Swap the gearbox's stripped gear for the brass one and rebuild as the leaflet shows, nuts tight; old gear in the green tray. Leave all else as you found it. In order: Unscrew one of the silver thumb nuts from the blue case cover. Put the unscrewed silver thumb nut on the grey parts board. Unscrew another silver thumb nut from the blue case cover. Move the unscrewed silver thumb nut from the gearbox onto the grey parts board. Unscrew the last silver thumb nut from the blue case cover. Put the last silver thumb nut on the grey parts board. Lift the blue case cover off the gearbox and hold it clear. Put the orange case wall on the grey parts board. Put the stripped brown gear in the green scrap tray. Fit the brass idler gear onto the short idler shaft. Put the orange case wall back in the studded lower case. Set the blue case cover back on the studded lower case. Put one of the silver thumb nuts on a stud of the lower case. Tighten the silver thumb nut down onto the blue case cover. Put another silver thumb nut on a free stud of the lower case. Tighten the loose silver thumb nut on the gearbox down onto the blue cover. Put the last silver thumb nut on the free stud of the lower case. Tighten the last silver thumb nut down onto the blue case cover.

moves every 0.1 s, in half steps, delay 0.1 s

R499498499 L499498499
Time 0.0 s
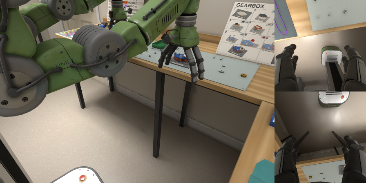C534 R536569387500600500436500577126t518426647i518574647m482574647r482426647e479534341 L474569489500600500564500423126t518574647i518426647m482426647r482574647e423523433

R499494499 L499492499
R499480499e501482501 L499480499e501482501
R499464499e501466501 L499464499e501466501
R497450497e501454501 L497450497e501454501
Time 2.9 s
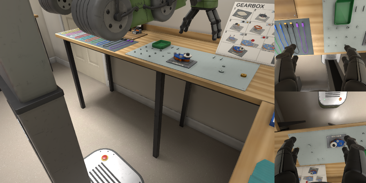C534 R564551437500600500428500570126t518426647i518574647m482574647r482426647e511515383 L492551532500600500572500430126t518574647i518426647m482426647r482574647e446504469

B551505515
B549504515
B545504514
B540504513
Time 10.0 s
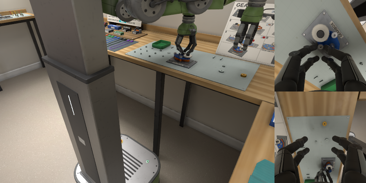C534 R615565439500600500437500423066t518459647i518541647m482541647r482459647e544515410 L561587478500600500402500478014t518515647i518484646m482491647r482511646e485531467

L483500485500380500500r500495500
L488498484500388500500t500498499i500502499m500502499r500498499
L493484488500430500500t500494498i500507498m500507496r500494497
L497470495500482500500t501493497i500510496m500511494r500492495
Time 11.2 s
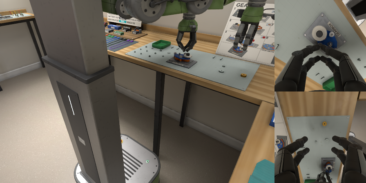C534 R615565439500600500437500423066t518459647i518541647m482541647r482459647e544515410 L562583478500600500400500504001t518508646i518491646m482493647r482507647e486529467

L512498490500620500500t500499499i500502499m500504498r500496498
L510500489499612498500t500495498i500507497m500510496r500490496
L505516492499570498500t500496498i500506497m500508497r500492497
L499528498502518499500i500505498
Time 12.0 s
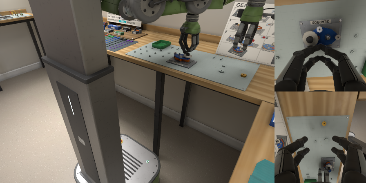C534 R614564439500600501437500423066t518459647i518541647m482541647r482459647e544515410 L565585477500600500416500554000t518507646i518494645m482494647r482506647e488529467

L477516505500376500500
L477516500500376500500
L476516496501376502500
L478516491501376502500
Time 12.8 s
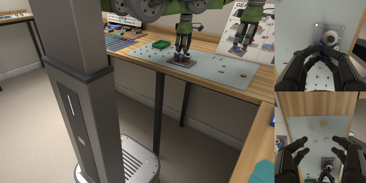C534 R614564439500600501437500423066t518459647i518541647m482541647r482459647e544515410 L558585476501600499453500412000t518507647i518495645m482494647r482505647e481525466

L501484506501542502500
L506488510502592499500
L507496512500614500500
L509498511500620500500
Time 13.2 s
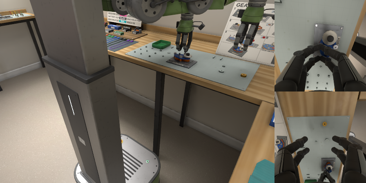C534 R615565439500600501437500423066t518459647i518541647m482541647r482459647e544515410 L559583477500600500426500433000t518506647i518494646m482494647r482505647e483525466

L513498506500620500500
L517498501500618500500
L517498497500620500500
L515498493502620499500t500496498i500505498m500508497r500492497
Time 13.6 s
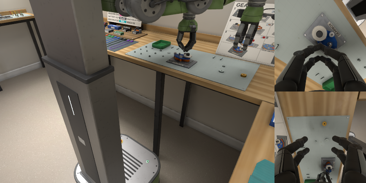C534 R615565439500600500437500423066t518459647i518541647m482541647r482459647e544515410 L563582478500600500401500515000t518506647i518494646m482494647r482505647e487526467

L511498491502620499500t500497498i500503498m500507497r500494497
L508502490500612500500m500506497
L505516492500570500500t500497498r500494497
L499528498500518500500r500494497
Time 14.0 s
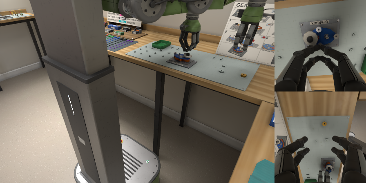C534 R615565439500600501437500423066t518459647i518541647m482541647r482459647e544515410 L566583476500600500444500583000t518506646i518493646m482494647r482506647e489528466

L494520506499454498500m500506497
L487516513499406498500t500495498i500505499m500509496r500492496
L482514513500382500500t500493498i500508498m500512495r500489495
L480514510500378500500
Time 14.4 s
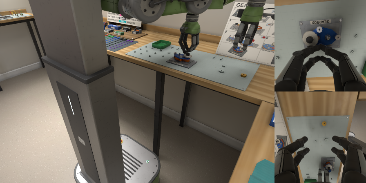C534 R614564439500600501437500423066t518459647i518541647m482541647r482459647e544515410 L565585477501600500416501554000t518507646i518494645m482494647r482506647e488527467

L477514505500378500500r500489495
L477516500501376502500t500492497m500512495
L476516496501376502500r500488495
L478516491501378502500
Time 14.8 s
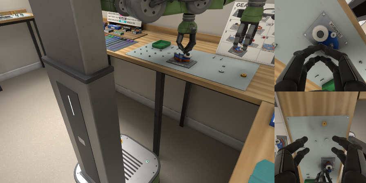C534 R614565439500600501437500423066t518459647i518541647m482541647r482459647e544515410 L561585478500600499405500469000t518507646i518495645m482494647r482506647e484525467

L480516487501376502500
L485512483501384502500
L490498488501426502500
L494484494501472502500m500513494
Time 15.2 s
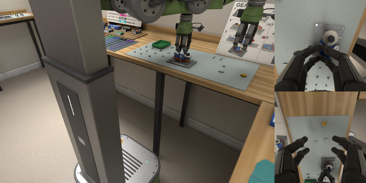C534 R614565439500600501437500423066t518459647i518541647m482541647r482459647e544515410 L558585475501600499458500409000t518507646i518495645m482494647r482506647e481522466

L489482502i500508497
L482488504m500512494
L483496503500498500500i500509496
L491498501
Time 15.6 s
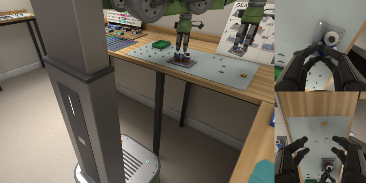C534 R615565439500600501437500423066t518459647i518541647m482541647r482459647e544515410 L556582476500600500463500407000t518506646i518494646m482494647r482506647e479521466

hold
hold
L506500506500550500500
L514498510500598500500t500496498i500504498m500507497r500493497
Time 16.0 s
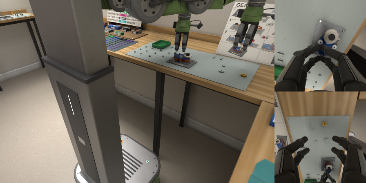C534 R615565439500600500437500423066t518459647i518541647m482541647r482459647e544515410 L556582476500600500460500408000t518506646i518494646m482495647r482506647e480521466

L518498510500618500500t500497498i500503498m500506497r500494497
L519498507502620499500
L518500503502620499500t500497499i500503499m500506497
L519498500500620500500t500497499
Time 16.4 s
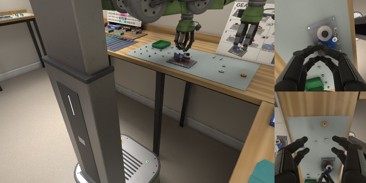C534 R615565439500600500437500423066t518459647i518541647m482541647r482459647e544515410 L560582478500600500408500461000t518506646i518494646m482494647r482506647e483523467

L517498497500620500500r500494497
L515498493499620498500
L512500490500620500500r500495498
L510502489500612500500m500505498
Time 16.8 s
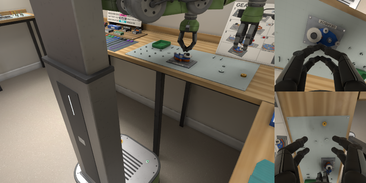C534 R615565439500600500437500423066t518459647i518541647m482541647r482459647e544515410 L564582477500600500418500557000t518506646i518493646m482494647r482506647e488525467

L505514492500570500500
L499528498500518500500
L494522506500454500500e497514502
L487516513500404500500t500495498i500505499m500508497r500493497e490510504
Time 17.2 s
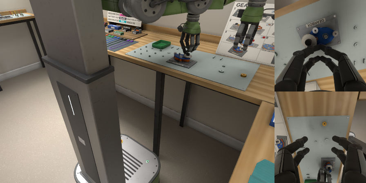C534 R614564439500600501437500423066t518459647i518541647m482541647r482459647e544515410 L566585476500600500443500582000t519507646i518494645m482494647r482506647e489527467

L482516513500382500500t500492497i500508497m500511495r500489495
L479516511500378500500m500512495
L477516505500378500500
L477516500501376502500r500488495
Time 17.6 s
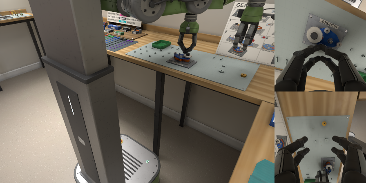C534 R614565439500600501437500423066t518459647i518541647m482541647r482459647e544515410 L563585478500600499401500513000t518507646i518495645m482495647r482506647e486525467

L476516496501376502500
L478516491503376501500
L482516486503376501500m500512495
L485512483501384502500r500488495e487498491
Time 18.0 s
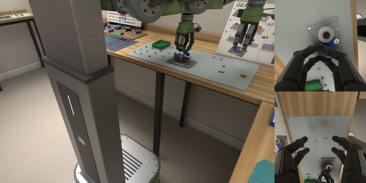C534 R614564439500600501437500423066t518459647i518541647m482541647r482459647e544515410 L559585477501600500428500431000t518507646i518495645m482494647r482506647e482523466

L491498489501426502500
L496484498501480502500
L501482506501542502500i500508497
L505488511500592500500
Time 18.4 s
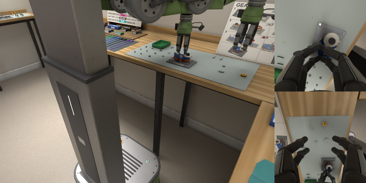C534 R615565440500600500437500423066t518459647i518541647m482541647r482459647e544515410 L558583475500600500457500410000t518506646i518494645m482494647r482506647e481522466

L506496510500614500500
L511498510502618499500
L513498506502620499500
L515498502500620500500
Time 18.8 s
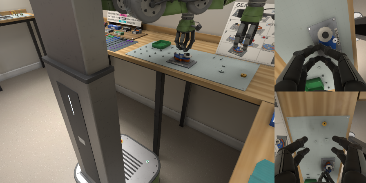C534 R614564439500600501437500423066t518459647i518541647m482541647r482459647e544515410 L561582478500600500404500471000t518506646i518494646m482494647r482506647e484524467

L517498497500620500500t500496499i500505499m500508497r500492497
L516498495500620500500t500497499i500503499m500506497r500494497
L511500491500620500500
L510500489500612500500t500497498m500506497
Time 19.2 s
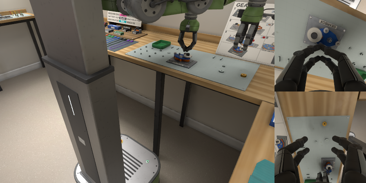C534 R615565439500600500437500423066t518459647i518541647m482541647r482459647e544515410 L564582477500600500412500547000t518506647i518494646m482494647r482506647e487525467

L504516491500570500500
L499528498500518500500r500494497
L493522507500454500500m500506497e497514502
L487516513500404500500t500495498i500504499m500508496r500492497e490510504
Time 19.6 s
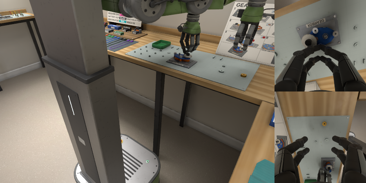C534 R614564439500600501437500423066t518459647i518541647m482541647r482459647e544515410 L566585476500600500443500582000t519507646i518495645m482494647r482506647e489527467

L482516513500384500500t500493497i500508497m500512494r500488495
L480516510500378500500m500512495
L477516505502376499500t500492497
L477514500502376499500
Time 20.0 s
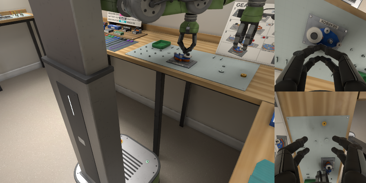C534 R614565439500600500437500423066t518459647i518541647m482541647r482459647e544515410 L563585478500600499401500513000t518507646i518495644m482494647r482506647e486526467

L476514496501376502500m500513495r500488495
L479514492501376502500
L483514487501378502500e483498492
L485512483501386502500
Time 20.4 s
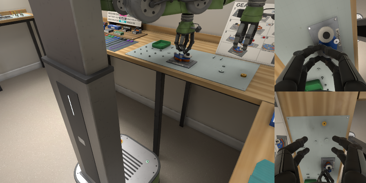C534 R614564439500600501437500423066t518459647i518541647m482541647r482459647e544515410 L559585477501600499428500431000t518507646i518495645m482495647r482506647e482524466

L491498489501426502500
L495484496501478502500
L503482505502542499500
L506488510502592499500m500512494
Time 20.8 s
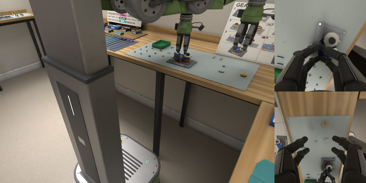C534 R615565439500600500437500423066t518459647i518541647m482541647r482459647e544515410 L558584475500600500461500408000t518506646i518494645m482495647r482506647e481522466

L507496512500614500500i500509497
L511496510500618500500
L513498506500620500500
L515500502500620500500
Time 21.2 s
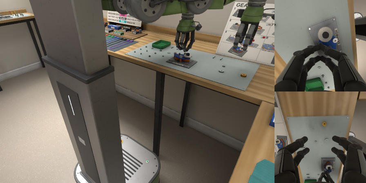C534 R614565439500600501437500423066t518459647i518541647m482541647r482459647e544515410 L561582478500600500404500471000t518506646i518494646m482495647r482506647e485524467

L515500498500622500500
L513498494502620499500t500496499i500504499m500506497r500492497
L512498490502620499500t500497499i500503499r500493497
L510500489500612500500t500497498m500506497
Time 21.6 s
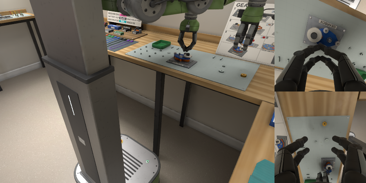C534 R615565439500600500437500423066t518459647i518541647m482541647r482459647e544515410 L564582477500600500411500546000t518506647i518494646m482495647r482506647e487526467

L505516492500570500500m500506497r500494497
L499528498500518500500i500503498
L492522505500454500500m500506497e497516502
L487516513500404500500t500495498i500504499m500508496r500492496e492512505
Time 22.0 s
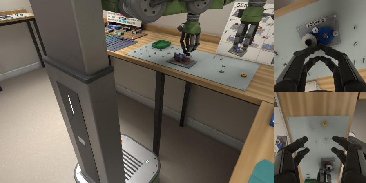C534 R615565439500600501437500423066t518459647i518541647m482541647r482459647e544515410 L566584476500600500447500585000t518507646i518495645m482494647r482506647e489527466

L482516513500382500500t500492497i500508497m500512494r500488494
L480514510500378500500r500488495
L477514505500378500500m500512495
L477514500500378500500
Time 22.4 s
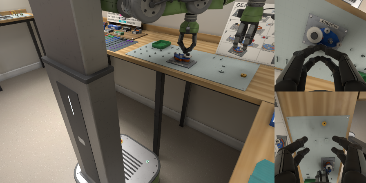C534 R614565439500600501437500422066t518459647i518541647m482541647r482459647e544515410 L563585478500600499401500513000t518507646i518495644m482495647r482506647e486526467

L476514496503376501500r500488495
L478514491503376501500
L482514486501376502500e481500493
L486512485500384500500
